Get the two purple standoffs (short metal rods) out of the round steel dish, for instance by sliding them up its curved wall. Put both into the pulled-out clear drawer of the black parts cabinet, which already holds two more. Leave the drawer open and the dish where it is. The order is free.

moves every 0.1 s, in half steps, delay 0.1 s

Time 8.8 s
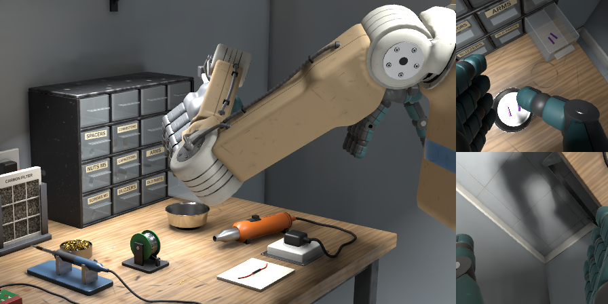C513 R597595692500600500401501484156t500404681i543593684m514593684r486593684l457593684e641556626 L485596665478581555591496542037t500494669i543431683m514431683r486431683l457431683e493576552

L498506464481476490500
L499502466483478491500
L501500469484480493500
L503498473485484495500
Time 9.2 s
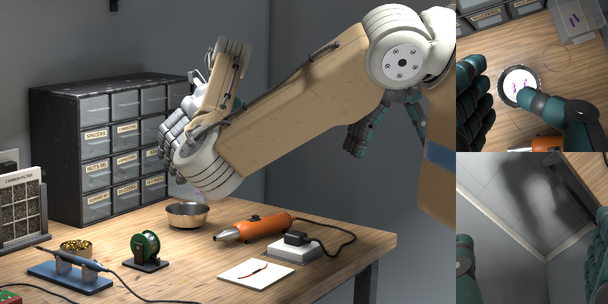C513 R597595692500600500401501484156t500404681i543593684m514593684r486593684l457593684e641556626 L485598658476589539581496559037t500494669i543431683m514431683r486431683l457431683e494575556

L503496477488486495500
L501496481491488496500
L501496486494492497500
L502496492497496499500
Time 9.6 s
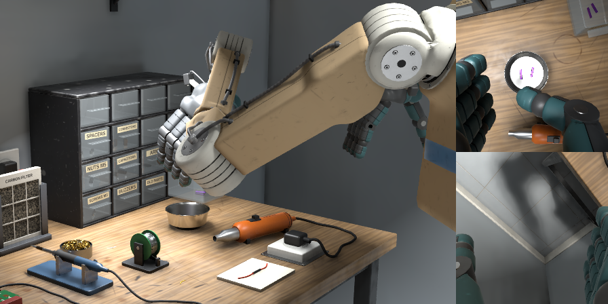C513 R597595692500600500401501484156t500404681i543593684m514593684r486593684l457593684e641556626 L485599653476593529574498567037t500494669i543431683m514431683r486431683l457431683e495574560

L501496495
hold
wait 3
L503494498
L504492495
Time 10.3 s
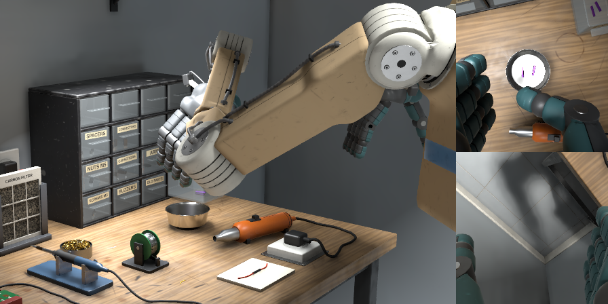C513 R597595692500600500401500484156t500404681i543593684m514593684r486593684l457593684e641556626 L485599653475593528574499568037t500494669i543431683m514431683r486431683l457431683e495574560

L504492495
hold
hold
L483508519489498493500
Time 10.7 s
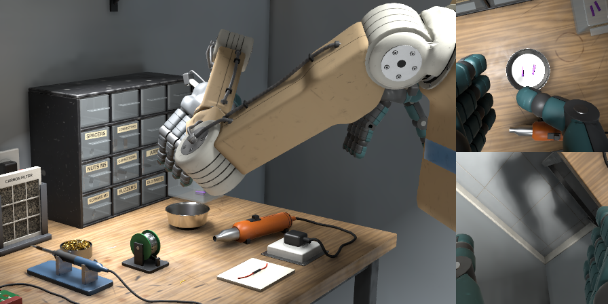C513 R597595692500600500401500484156t500404681i543593684m514593684r486593684l457593684e641556626 L485598652475593528574499568037t500494669i543431683m514431683r486431683l457431683e495574560

L467524538479498484500
L468542540472500479500
L470554529472500479500
L477556520473500481500
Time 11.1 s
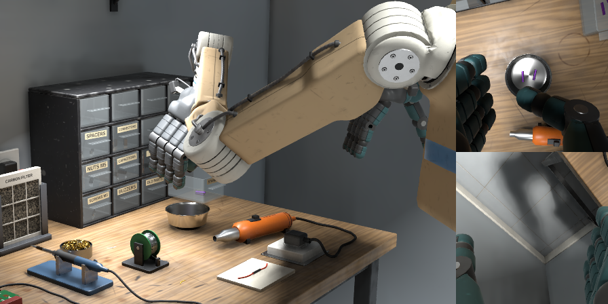C513 R597595692500600500401501484156t500404681i543593684m514593684r486593684l457593684e641556626 L479606659487599512573501568037t500494669i543431683m514431683r486431683l457431683e500569576

L485550506479500487500
L495538499486500492500
L500518496494498497500
hold
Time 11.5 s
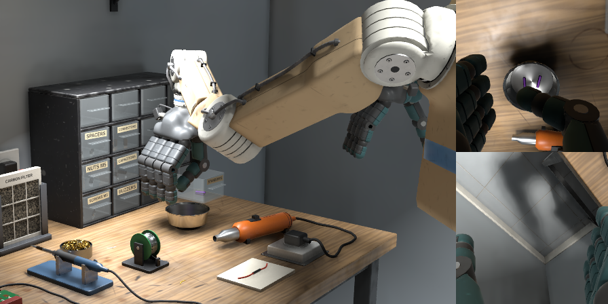C513 R597595692500600500401501484156t500404681i543593684m514593684r486593684l457593684e641556626 L476616661498600498573503568037t500494669i543431683m514431683r486431683l457431683e504566584

L502496496501500502500
hold
hold
L509498492
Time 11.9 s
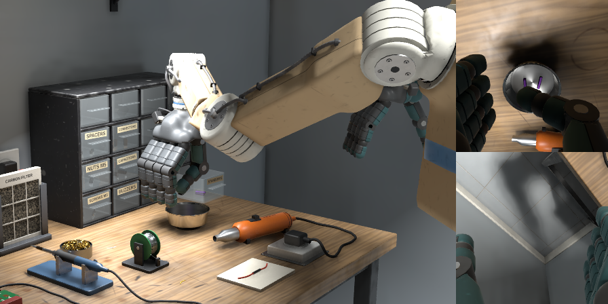C513 R597595692500600500401500484156t500404681i543593684m514593684r486593684l457593684e641556626 L476616661497600497573504568037t500494669i543431683m514431683r486431683l457431683e504566585

L517502485500502500500
L519506482502504499500
L518504483
L512500488
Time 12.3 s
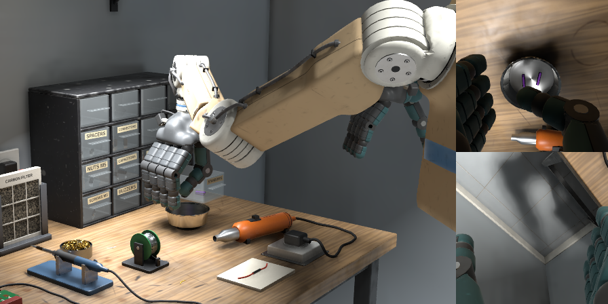C513 R597595692500600500401500484156t500404681i543593684m514593684r486593684l457593684e641556626 L478618658498600498574503567037t500494669i543431683m514431683r486431683l457431683e504570581

L506498494500500500500
hold
hold
L502504499
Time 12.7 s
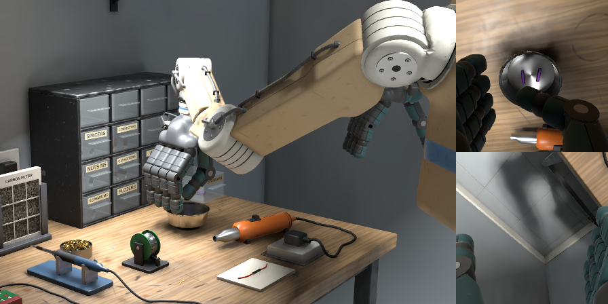C513 R597595692500600500401500484156t500404681i543593684m514593684r486593684l457593684e641556626 L479619658497600498574503567037t500494669i543431683m514431683r486431683l457431683e504570580

L502516499
L503532498
L502540496
L502538496
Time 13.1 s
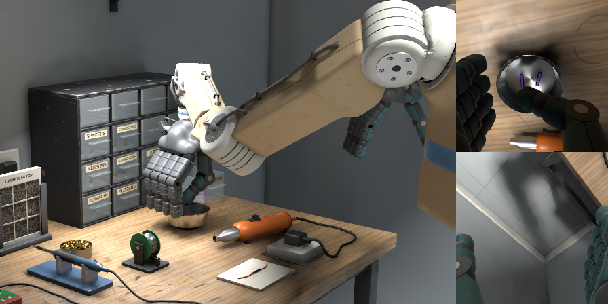C513 R597595692500600500401501484156t500404681i543593684m514593684r486593684l457593684e641556626 L479623658498600498575503567037t500494669i543431683m514431683r486431683l457431683e505571580

L502526496
L502516496
L502510496
L503504498
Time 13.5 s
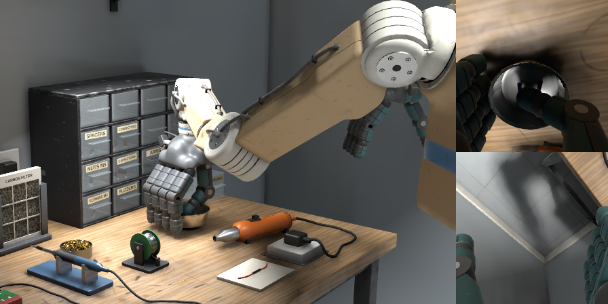C513 R597595692500600500401500484156t500404681i543593684m514593684r486593684l457593684e641556626 L479630658498600498575503567037t500494669i543431683m514431683r486431683l457431683e506573580

hold
Lt500500501
Lt500501502
hold
L502500496t500502503
L501502497
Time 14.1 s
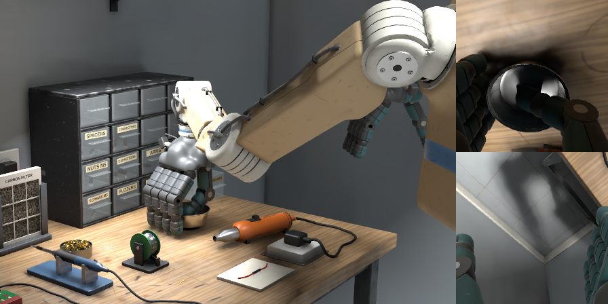C513 R597595692500600500401500484156t500404681i543593684m514593684r486593684l457593684e641556626 L479631658498600498575503567036t500493669i543431683m514431683r486431683l457431683e507574580

L501504497t500503503
Lt500505503
Lt500506503
Lt500507504
L500502496t500508504
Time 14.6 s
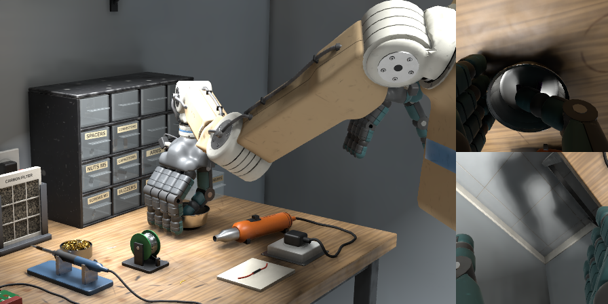C513 R597595692500600500401500484156t500404681i543593684m514593684r486593684l457593684e641556626 L479631658498600498574503567035t500493669i543431683m514431683r486431683l457431683e507574580

L495498491498500504500t500509504
L490494487495500507500
L488496484493500508500t500506503
L486498480492500509500t500501501
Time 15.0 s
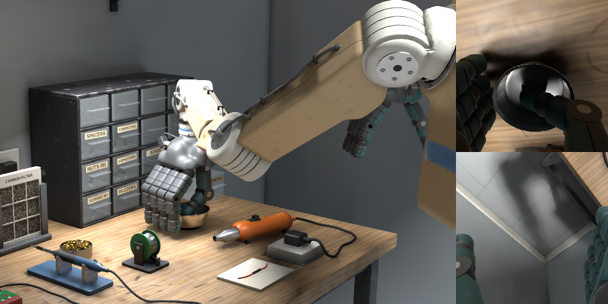C513 R597595692500600500401500484156t500404681i543593684m514593684r486593684l457593684e641556626 L478630657494600495574508566041t500499671i543431683m514431683r486431683l457431683e507574581

L486500480492500509500t500495499
L488500484493500508500t500490497
L493500488t500486495
L498498492498500504500t500487494
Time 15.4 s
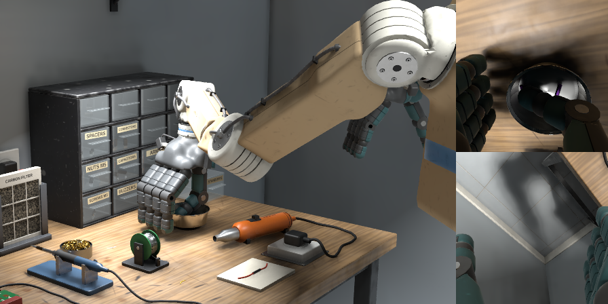C513 R597595692500600500401501484156t500404681i543593684m514593684r486593684l457593684e641556626 L474631654488599490574515566037t500494670i543431683m514431683r486431683l457431683e508574581

Lt500492495
L501494497500500500500t500498497
L507490500506500494500t500506500
L513488506512500488500t500512503
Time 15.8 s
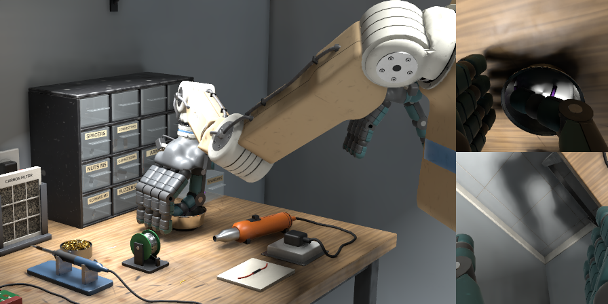C513 R597595692500600500401500484156t500404681i543593684m514593684r486593684l457593684e641556626 L474631654488599490574516566029t500486665i543431683m514431683r486431683l457431683e508574581

L509490504508500491500t500509504
Lt500504503
L504496500
hold
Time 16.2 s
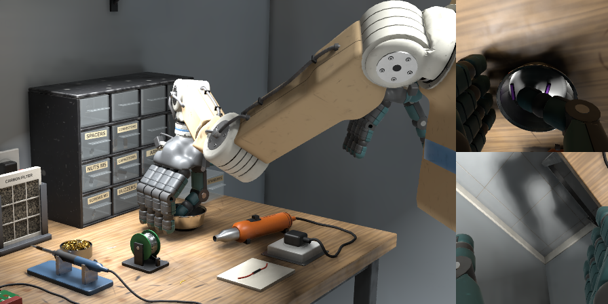C513 R597595692500600500401501484156t500404681i543593684m514593684r486593684l457593684e641556626 L475630655493600494574509566037t500495669i543431683m514431683r486431683l457431683e506574579

Lt500499500
hold
Lt500493495i500508500m500508500r500508500l500508500
hold
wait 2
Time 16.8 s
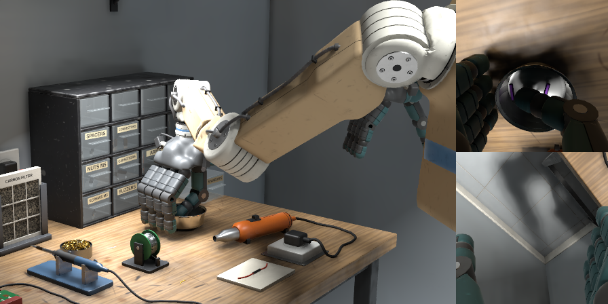C513 R597595692500600500401501484156t500404681i543593684m514593684r486593684l457593684e641556626 L475630655493600494574509566028t500491667i543437684m514437684r486437684l457437684e506574579

hold
hold
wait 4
L501500495504500495500
L500504493509500492500
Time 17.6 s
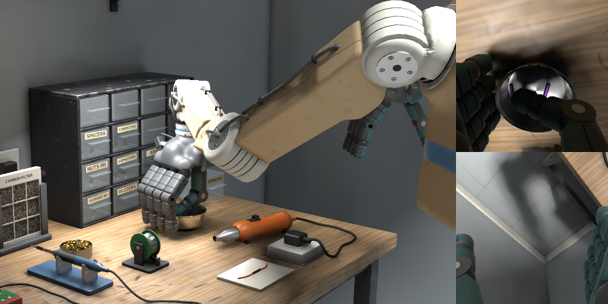C513 R597595692500600500401500484156t500404681i543593684m514593684r486593684l457593684e641556626 L476630655494600494574508566023t500488665i543439683m514439683r486439683l457439683e506574579

L499506491508500493500
L501504495
hold
L504498500
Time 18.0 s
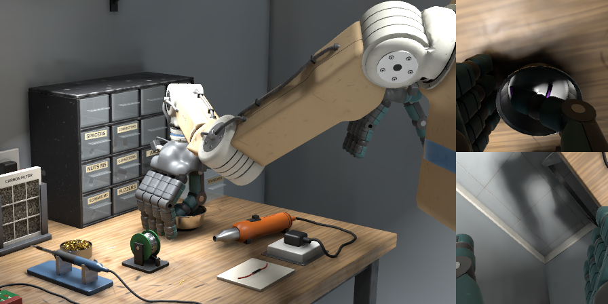C513 R597595692500600500401500484156t500404681i543593684m514593684r486593684l457593684e641556626 L475632654498600498575503566023t500487664i543439683m514439683r486439683l457439683e504574576

hold
Li500501500m500501500r500501500l500501500
Lt500501501
Li500502500m500502500r500502500l500502500
L502500499t500502501
hold
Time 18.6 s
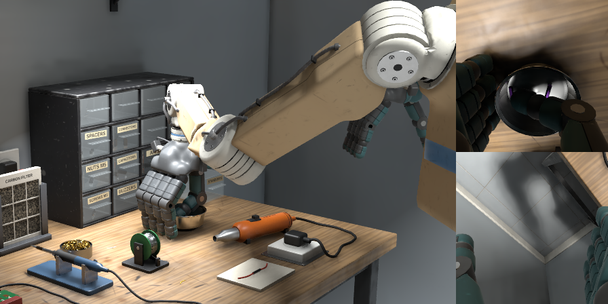C513 R597595692500600500401500484156t500404681i543593684m514593684r486593684l457593684e641556626 L475632654498600498575503566022t500487664i543440683m514440683r486440683l457440683e504574577

Lt500502502
L502500496i500501501m500501501r500501501l500501501
Lt500503503i500500501m500500501r500500501l500500501
Li500499501m500499501r500499501l500499501
L500498496499500503500i500498500m500498500r500498500l500498500
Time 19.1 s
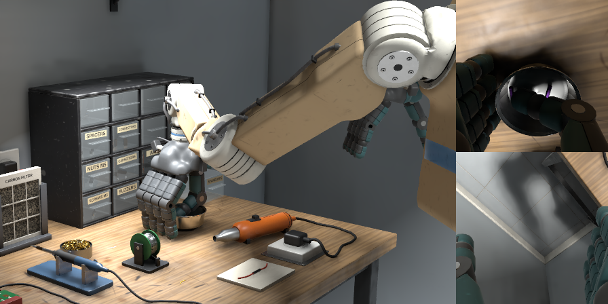C513 R597595692500600500401500484156t500404681i543593684m514593684r486593684l457593684e641556626 L475632654498600498575503566022t500488664i543440684m514440684r486440684l457440684e504574577

L498498492497500506500i500498499m500498499r500498499l500498499
L497500490497500506500t500502502i500499499m500499499r500499499l500499499
L497502490498500504500t500501500
L497504490497500502500t500499500i500501500m500501500r500501500l500501500
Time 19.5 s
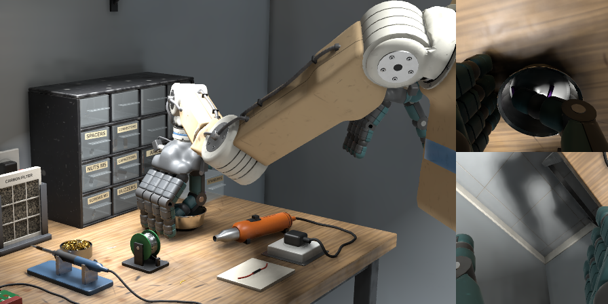C513 R597595692500600500401500484156t500404681i543593684m514593684r486593684l457593684e641556626 L474632654494600496575507566024t500489665i543439684m514439684r486439684l457439684e505574577

Lt500499499
L498502492498500504500t500499499
hold
L499498491496500505500
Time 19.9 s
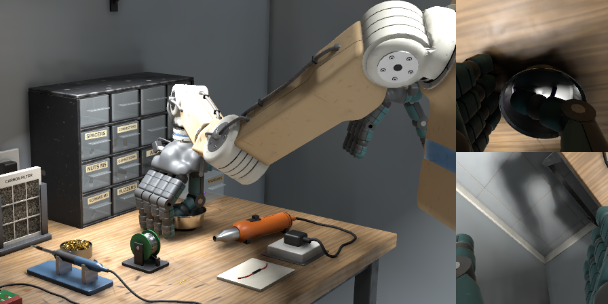C513 R597595692500600500401501484156t500404681i543593684m514593684r486593684l457593684e641556626 L474633653492599494575510566022t500487663i543439684m514439684r486439684l457439684e506574578

L500496493494500506500t500501501
L500494493495500507500t500501502
L500492496493498508500t500502503
L500492496493498508500t500502503
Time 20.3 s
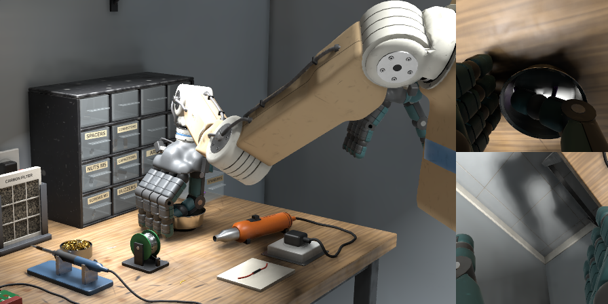C513 R597595692500600500401501484156t500404681i543593684m514593684r486593684l457593684e641556626 L473632652487599489574517565023t500488665i543439684m514439684r486439684l457439684e508575580

L500492496493500508500t500501502
L501490495493500508500t500499500
L501488495492500509500t500498498
L500488496492500509500t500496495
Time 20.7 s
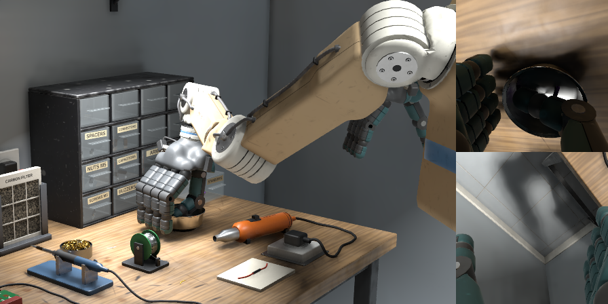C513 R597595692500600500401501484156t500404681i543593684m514593684r486593684l457593684e641556626 L473631652482597485573524565024t500489667i543439684m514439684r486439684l457439684e509575582

L500486496492500509500t500495493
L499484494t500495492
L499484494498500504500t500496493
L498484492t500498496
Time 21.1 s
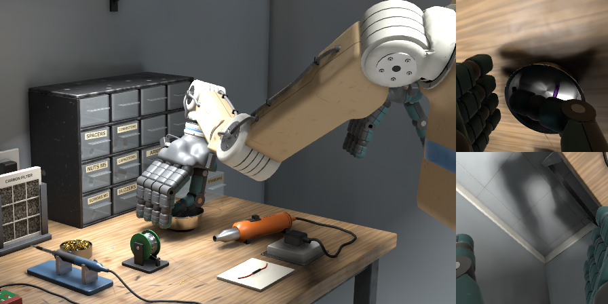C513 R597595692500600500401501484156t500404681i543593684m514593684r486593684l457593684e641556626 L472629651477595480571531563020t500486661i543439684m514439684r486439684l457439684e512575585

L498486492t500500502
L498486492t500503505
L499488494t500504508
L499490494t500506509
